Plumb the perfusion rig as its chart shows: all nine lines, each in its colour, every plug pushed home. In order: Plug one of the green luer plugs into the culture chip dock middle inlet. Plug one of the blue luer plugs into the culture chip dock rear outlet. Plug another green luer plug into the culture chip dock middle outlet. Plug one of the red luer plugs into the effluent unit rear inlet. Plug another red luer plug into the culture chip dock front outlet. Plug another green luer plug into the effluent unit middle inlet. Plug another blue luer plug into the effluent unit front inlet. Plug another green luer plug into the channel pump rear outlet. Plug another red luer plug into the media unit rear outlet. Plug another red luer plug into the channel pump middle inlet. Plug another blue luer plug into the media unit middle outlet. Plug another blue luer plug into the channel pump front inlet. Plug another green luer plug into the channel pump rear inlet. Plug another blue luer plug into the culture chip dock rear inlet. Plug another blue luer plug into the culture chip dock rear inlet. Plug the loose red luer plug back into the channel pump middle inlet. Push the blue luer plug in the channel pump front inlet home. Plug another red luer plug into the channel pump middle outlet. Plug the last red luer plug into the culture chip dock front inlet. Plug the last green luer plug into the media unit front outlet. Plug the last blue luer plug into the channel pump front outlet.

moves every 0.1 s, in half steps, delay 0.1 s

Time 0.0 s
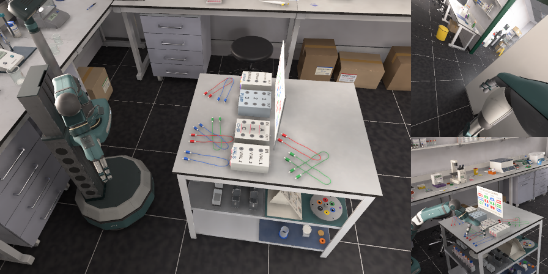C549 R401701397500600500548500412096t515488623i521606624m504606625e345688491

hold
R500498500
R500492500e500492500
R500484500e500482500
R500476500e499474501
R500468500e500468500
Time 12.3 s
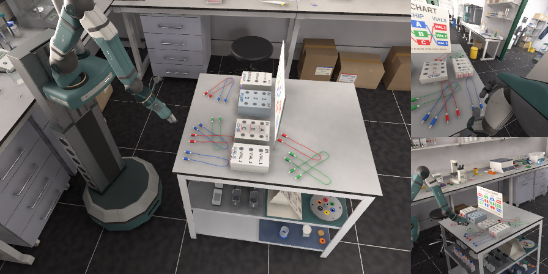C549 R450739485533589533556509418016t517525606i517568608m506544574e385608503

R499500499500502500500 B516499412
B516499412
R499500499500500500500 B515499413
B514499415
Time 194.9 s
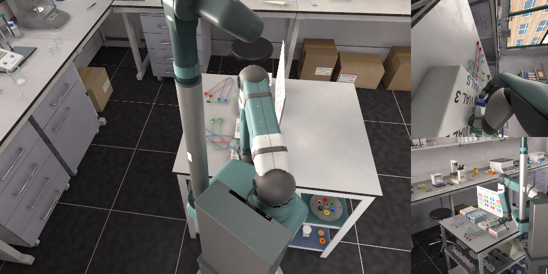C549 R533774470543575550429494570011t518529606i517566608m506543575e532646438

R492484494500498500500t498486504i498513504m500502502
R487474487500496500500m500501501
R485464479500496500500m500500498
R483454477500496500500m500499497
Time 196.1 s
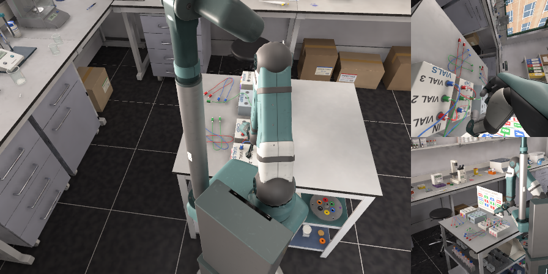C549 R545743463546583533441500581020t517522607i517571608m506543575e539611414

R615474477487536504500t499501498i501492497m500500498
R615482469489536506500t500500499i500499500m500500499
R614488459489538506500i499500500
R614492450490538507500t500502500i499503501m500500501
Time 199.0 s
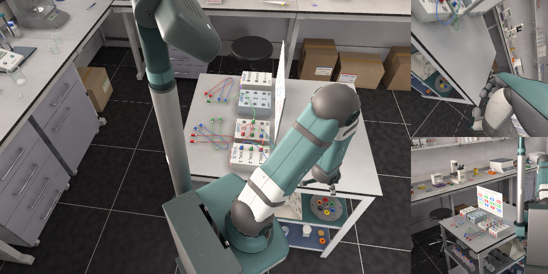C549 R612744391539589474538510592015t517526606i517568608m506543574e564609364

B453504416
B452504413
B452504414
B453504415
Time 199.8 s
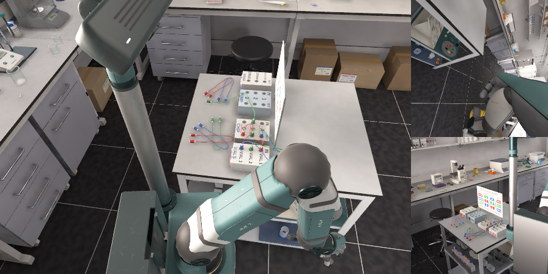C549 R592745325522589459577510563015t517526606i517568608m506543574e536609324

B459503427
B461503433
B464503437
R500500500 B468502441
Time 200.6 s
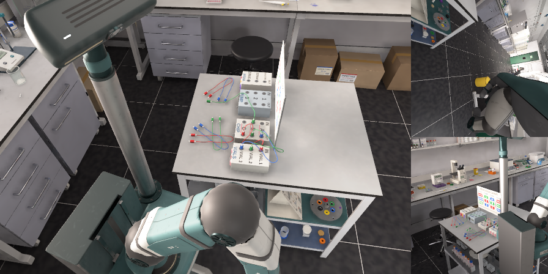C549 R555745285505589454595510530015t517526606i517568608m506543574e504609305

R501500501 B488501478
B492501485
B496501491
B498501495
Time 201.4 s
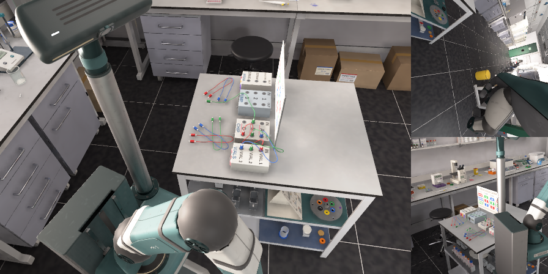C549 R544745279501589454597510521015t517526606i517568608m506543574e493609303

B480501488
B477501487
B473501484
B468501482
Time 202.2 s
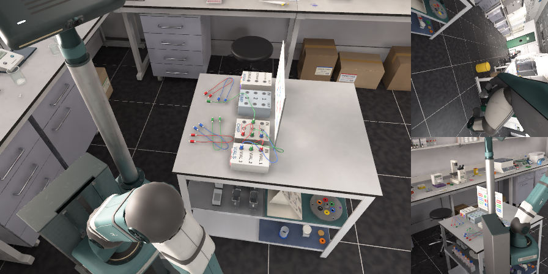C549 R519744278496589454599510510015t517526606i517568608m506543574e472609307

B452501470
B449501467
B446501464
B443501462
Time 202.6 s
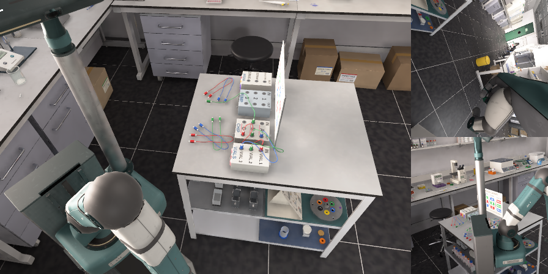C549 R496745280491589455600510500015t517526606i517568608m506543574e452609314

B441502459
B438502455
R499500499 B436502454
B434502453
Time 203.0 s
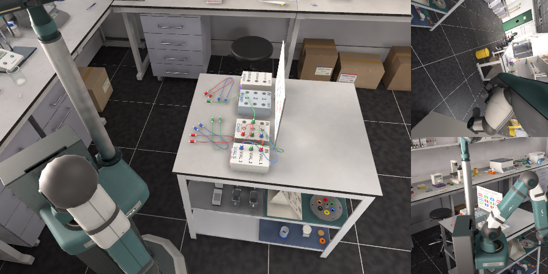C549 R468745285486589456599510487015t517526606i517568608m506543574e429609324

B432503450
B430503447
B428503447
B426503446
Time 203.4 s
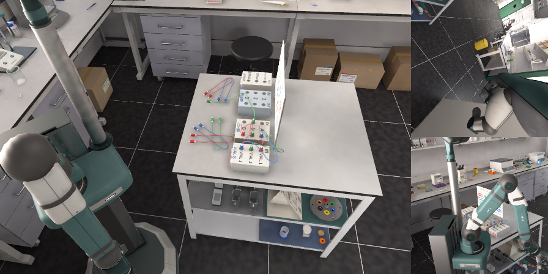C549 R437745295479589459596510473015t517526606i517568608m506543574e404609340

B425504444
B424504443
B423504443
B422504443
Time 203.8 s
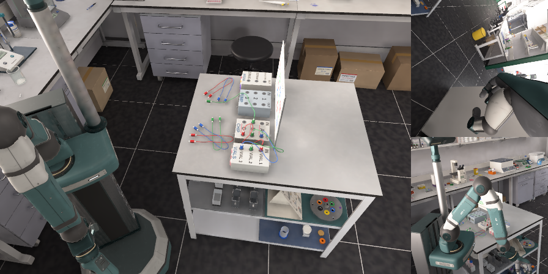C549 R405745311473589462590510458015t517526606i517568608m506543574e380609361

B421504442
B421504442
B421504441
B420505441
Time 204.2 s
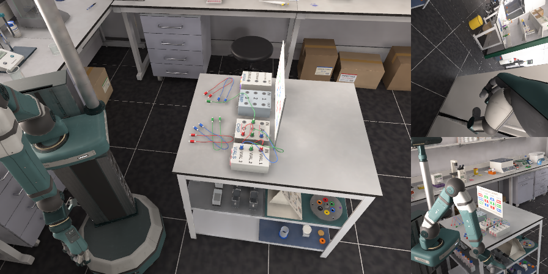C549 R375745334467589467582510444015t517526606i517568608m506543574e358609387

B420505441
B421505443
B422504444
B422504444
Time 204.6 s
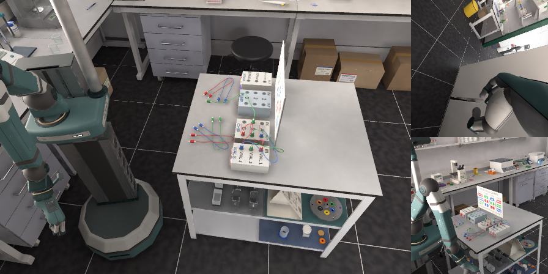C549 R348744362462589474571510430015t517526606i517568608m506543574e340609417

B423504444
B424504444
B425504445
B426504446
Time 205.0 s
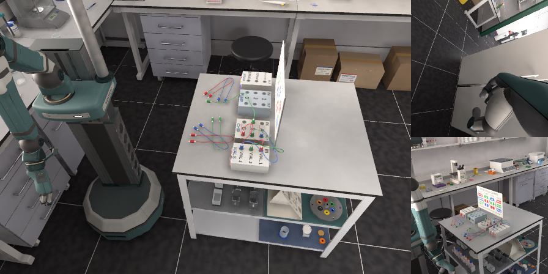C549 R327744393458589480558510419015t517526606i517568608m506543574e329609448

B428504448
B430504450
B432504452
B434503454
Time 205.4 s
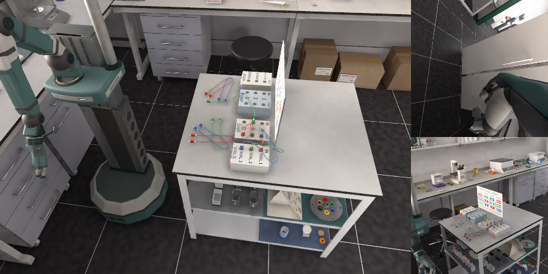C549 R312744425455589487545510411015t517526606i517568608m506543574e323609479

B437503456
B439503457
B441503458
B444502462
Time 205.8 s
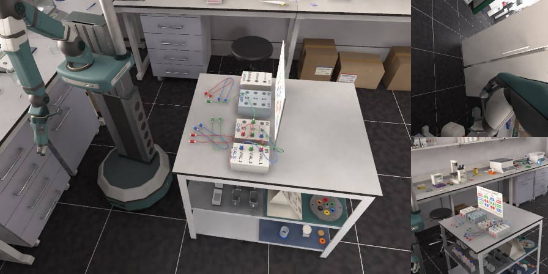C549 R303745455454589494532510406015t517526606i517568608m506543574e321609507

B447502464
B450502466
B453502467
B456501471
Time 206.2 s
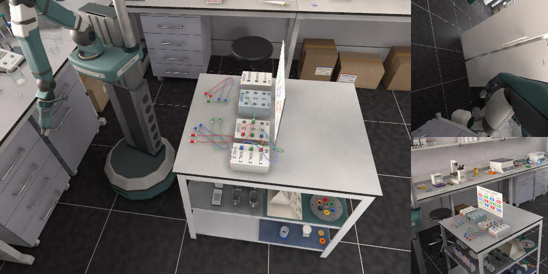C549 R299745480454589499521510403015t517526606i517568608m506543574e323609530

B459501473
R501500499 B462501475
B466501477
B470501481
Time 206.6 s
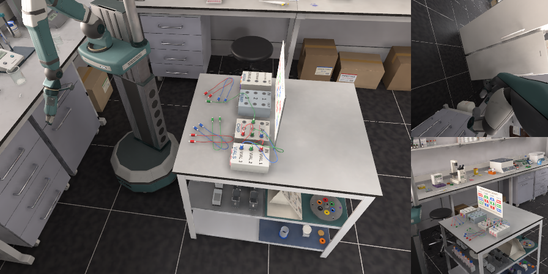C549 R298744501454589503512510401015t517526606i517568608m506543574e327609548

B473500483
B477500486
B481500487
B485500489
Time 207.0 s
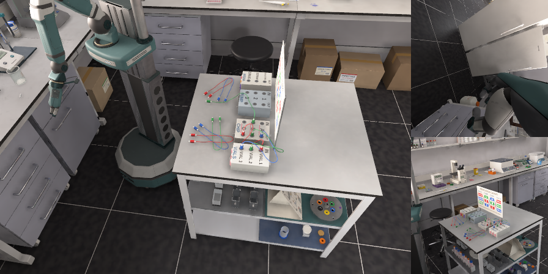C549 R299744514454589506507510401015t517526606i517568608m506543574e330609559

B488500491
B492500493
hold
B499500499
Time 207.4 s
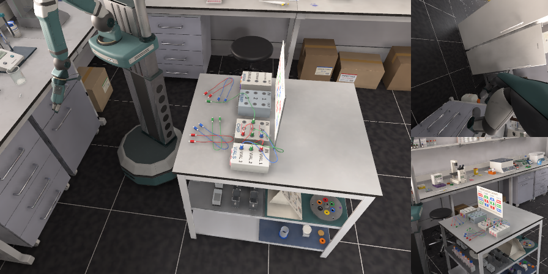C549 R300744520454589507504510401015t517526606i517568608m506543574e332609565

B501500504
B502500510
B503500518
B503500524
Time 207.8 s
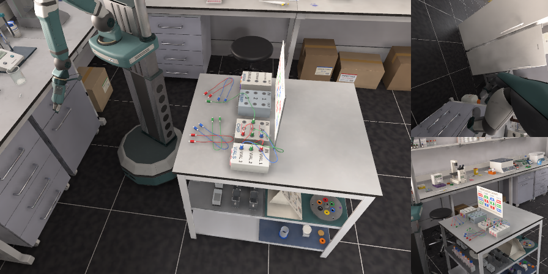C549 R301745518454589506506510401015t517526606i517568608m506543574e333609564

R501500499 B504500531
B505500537
B506500543
B507500548
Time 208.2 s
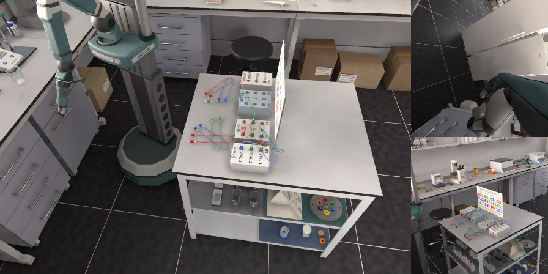C549 R310744511454589502514510402015t517526606i517568608m506543574e337609560

B507500554
B508501559
B508501563
R501500499 B509501567
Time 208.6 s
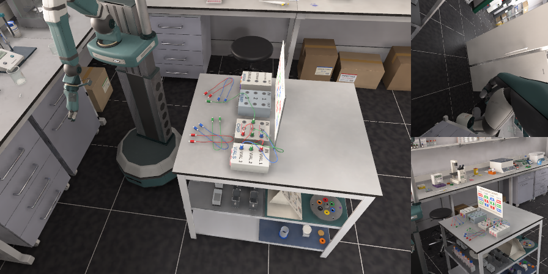C549 R325745501454589495529510405015t517526606i517568608m506543574e345609553

R501500499 B509501571
B510501575
B511501579
B511501582
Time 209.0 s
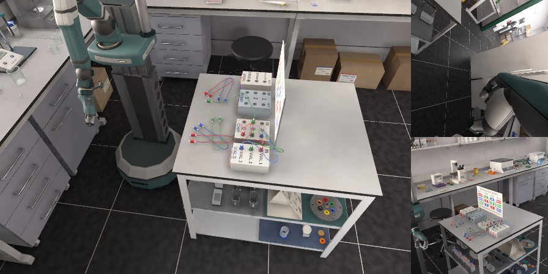C549 R349745491456589486548510413015t517526606i517568608m506543574e357609546

B511501584
B511501585
B512501587
B512501588
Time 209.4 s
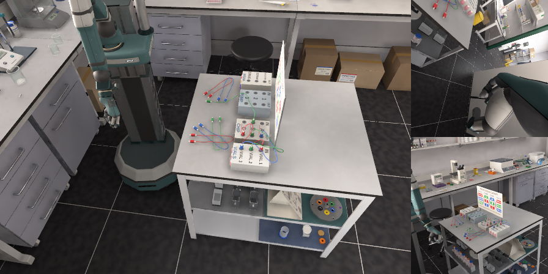C549 R378745486461589476568510427015t517526606i517568608m506543574e373609542

B512501589
R501500501 B512501589
B512501590
B512501589
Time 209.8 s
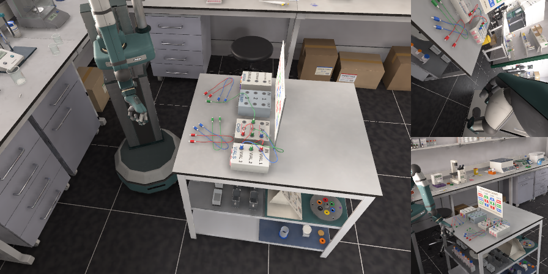C549 R409745489468589466584510447015t517526606i517568608m506543574e390609541

B511502587
B511502584
B511502582
B511502580
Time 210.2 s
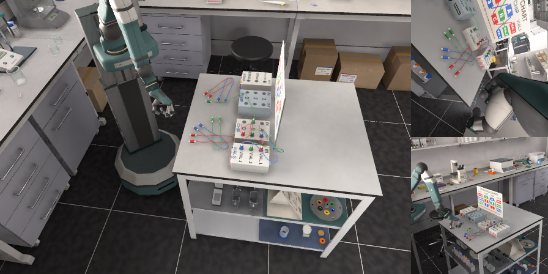C549 R439745499478589459595510470015t517526606i517568608m506543574e407609545

B510501577
B509501573
B509501570
B509501566
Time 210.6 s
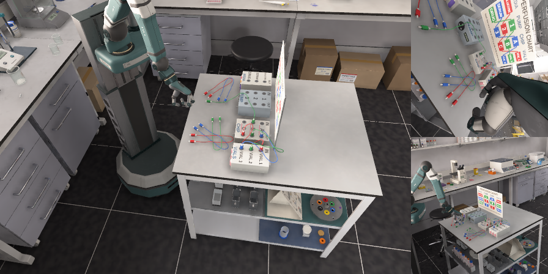C549 R462745514488589456599510492015t517526606i517568608m506543574e421609551

B508501561
B507501556
B507501552
R499498499 B506501547
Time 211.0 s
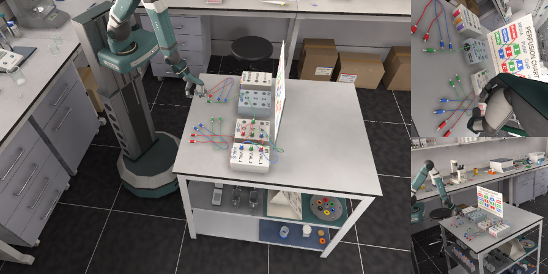C549 R478745529496589454599510510015t517526606i517568608m506543574e431609559

B505501540
B504501534
B503501529
B503501523
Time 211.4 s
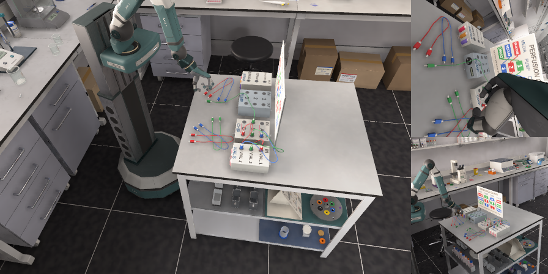C549 R487744541501589454597510522015t517526606i517568608m506543574e436608565

B502501517
R499500499 B501501510
hold
hold
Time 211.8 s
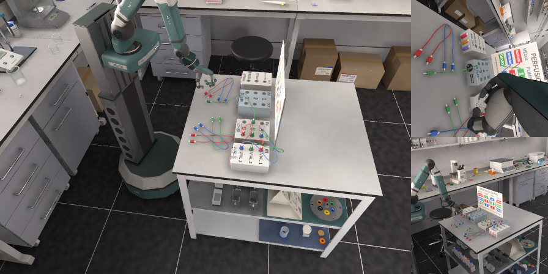C549 R490744546504589454596510527015t517526606i517568608m506543574e438608567

hold
R500492503t500499500i500501500 B500500500
R500484508
R501478527504498499500
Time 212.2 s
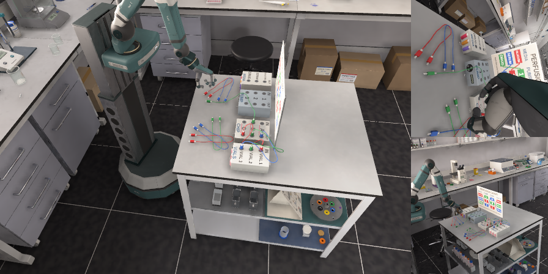C549 R490744547504589454596510527016t517525606i517569608m506543574e438608568

R502482545507496499500
R505506562510496499500
R505536568511498497500
R506564561514502497500
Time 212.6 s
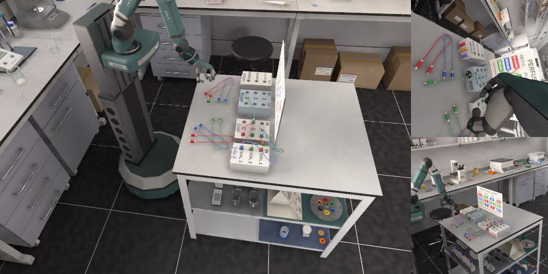C549 R490741555506590458595508529017t517525606i517569608m506543574e436606572

R505582551514504497500
R504594538514508497500
R502598528514512497500
R501594521514512497500
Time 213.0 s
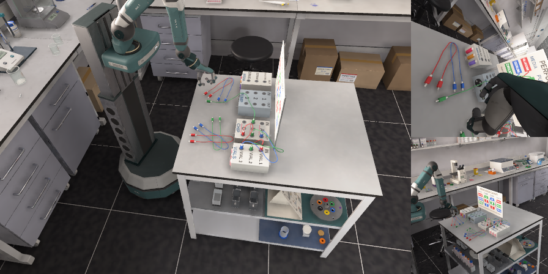C549 R491757565506594466596503527017t517525606i517569608m506543574e451618574

R500586514513512499500
R500572508510510499500
R501558504507508499500
R501540501
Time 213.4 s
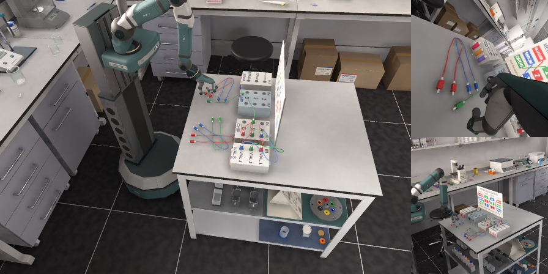C549 R491776569504597474598501518017t517525606i517569608m506543574e464635573

R499524501501502499500
R500510500
hold
hold
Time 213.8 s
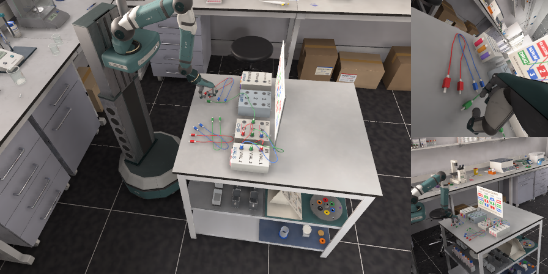C549 R491782569504597476599500516017t517525606i517569608m506543574e467642572

hold
R499500501496496499500
R499502501490488496500
R500506503485482493500
R500508503479476490500
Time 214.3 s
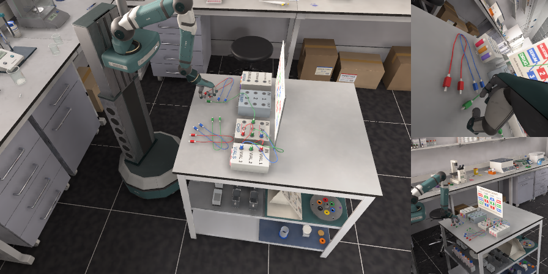C549 R491782569506596473598499520017t517525606i517569608m506543574e467643573

R499508501478474488500
R499508501476476490500
R500508500475476488500
R500510500475476488500
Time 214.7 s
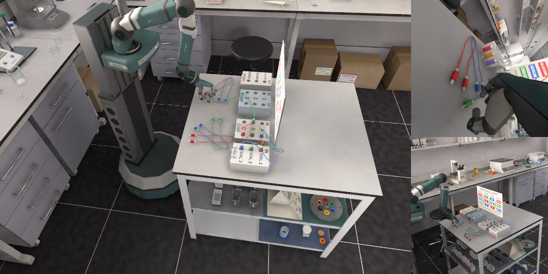C549 R492783569519590461593496537017t517525606i517569608m506543574e469648574

R500510503475476488500
R500510503475478488500
R499510501475478488500
R499510501476480490500
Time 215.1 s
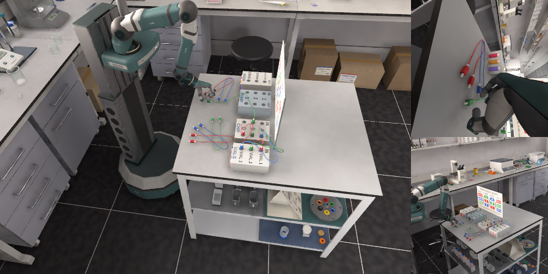C549 R492785569536578448584498554017t517525606i517569608m506543574e472657575

R500514500483486491500
R500520500490494496500
R499520499496498499500
R500514500
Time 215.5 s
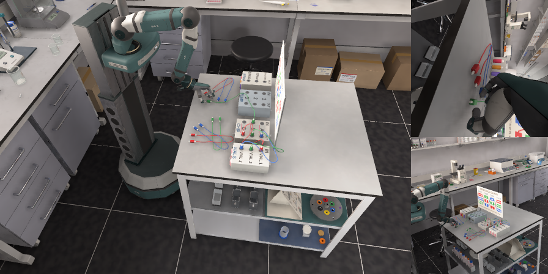C549 R493788569543570444579500561017t517525606i517569608m506543574e474663576

R500508500
hold
hold
Rt501504500i501495500
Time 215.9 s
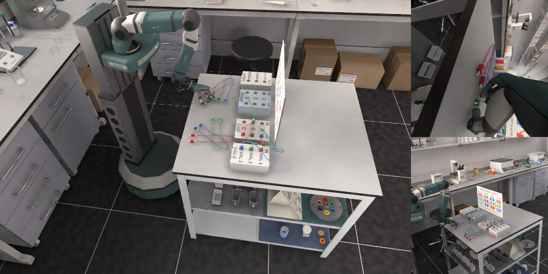C549 R493790569544570444579500561017t517525606i517569608m506543574e474665576

hold
Ri500495500
Rt500502500i500495500
Rt500502500i500495500
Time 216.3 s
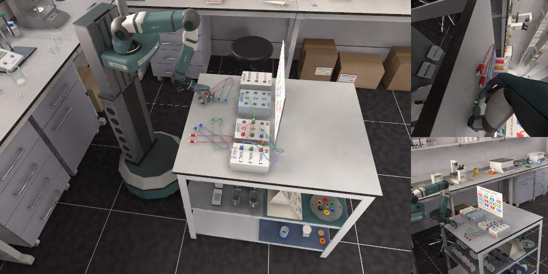C549 R493790569544570444579500561010t518528606i518564608m506543574e474665576

Rt500502500i501495500
Rt500503500i500495500
Rt500504500i500495500
Rt500501500i500499499
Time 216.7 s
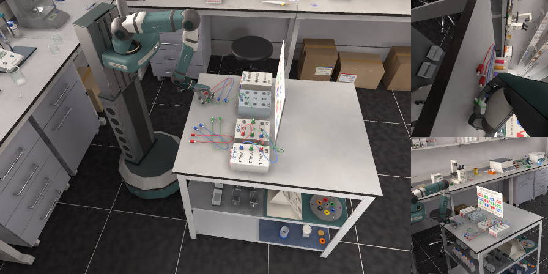C549 R493790569544570444579500561005t517531606i518559608m506543574e474665576

Ri500499499m500500499
Rm500500498
Rt500501499i500498499m500500497
hold
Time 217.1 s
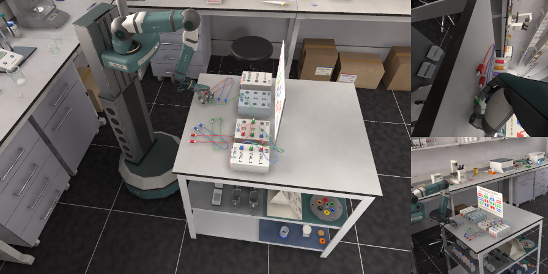C549 R493790569544570444579500561004t517532606i518558608m506543572e474665576

Rt500501500
Rm500500499
hold
R500500500506504503500
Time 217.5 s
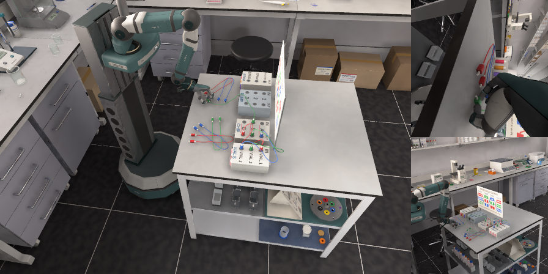C549 R493790569544570444579500561003t517532606i518558608m506543571e474665576

R501500499513510507500
R501500499520516514500
R501500499525520517500
R501500499527524516500
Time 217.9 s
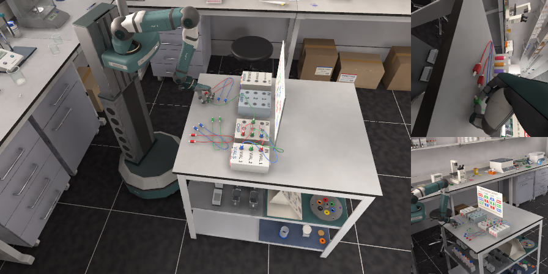C549 R492790569534578448584500555003t517532606i518558608m506543570e473662575

R501500499528526514500
R501500499527526513500
R501500499527528513500
R500502497527528510500
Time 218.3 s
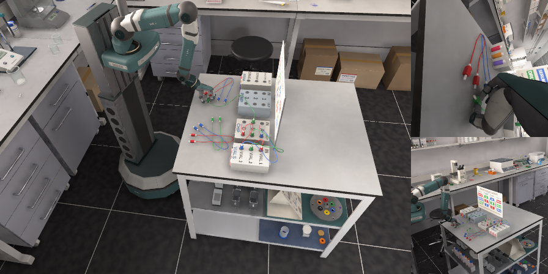C549 R492790569517590460592499538003t517532606i518558608m506543570e472655574

R500502497525530509500
R500500497525530506500
R500500497524532505500
R500500497524532502500
